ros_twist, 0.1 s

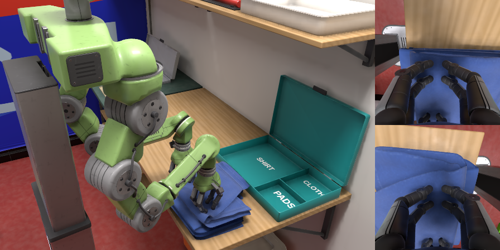R 345 -111 71, 1 0 -100, -100 -1 -1, 16, tips 19 -16 147, 18 16 147, -18 16 146, -18 -16 146. L 353 64 70, 1 0 -100, 100 1 1, 16, tips 18 16 146, 18 -16 147, -18 -16 147, -18 16 146. Base. Camera -188 -881 920, 45 75 -48, 86 -52 -1

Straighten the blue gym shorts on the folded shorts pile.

right_twist: {linear: {x: -0.012, y: -0.007, z: -0.008}, angular: {x: 0.00, y: -0.06, z: 0.05}}
right_gripper: {position: 0.017}
right_thumb: {thumb_x: 0.000, thumb_y: 0.000, thumb_z: 0.000}
right_index: {index_x: 0.000, index_y: 0.000, index_z: 0.000}
right_middle: {middle_x: 0.000, middle_y: 0.000, middle_z: 0.000}
right_ring: {ring_x: 0.000, ring_y: 0.000, ring_z: 0.000}
left_twist: {linear: {x: -0.022, y: -0.002, z: -0.001}, angular: {x: 0.00, y: 0.00, z: 0.00}}
left_gripper: {position: 0.016}
left_thumb: {thumb_x: 0.000, thumb_y: 0.000, thumb_z: 0.000}
left_index: {index_x: 0.000, index_y: 0.000, index_z: 0.000}
left_middle: {middle_x: 0.000, middle_y: 0.000, middle_z: 0.000}
left_ring: {ring_x: 0.000, ring_y: 0.000, ring_z: 0.000}
cmd_vel: {linear: {x: 0.000, y: 0.000}, angular: {z: 0.00}}
